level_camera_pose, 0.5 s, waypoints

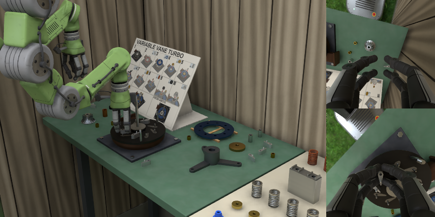R -164 698 1446, 0 100 0, 1 0 100, 0, tips 18 -4 146, 18 9 146, -18 9 147, -18 -9 147. L -367 587 1722, 0 100 0, -77 0 64, 13, tips 18 14 147, 18 -15 147, -18 -14 146, -18 14 147. Base. Camera 773, -1 40 92, 100 3 0
R459675611500600500501500600000t500500500i500500500m500500500r500500500 L408647680500600500423500564013t500500500i500500500m500500500r500500500 B500500500

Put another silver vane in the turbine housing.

R459677612500600500501500600000t500502498i500497498m500493497r500507497
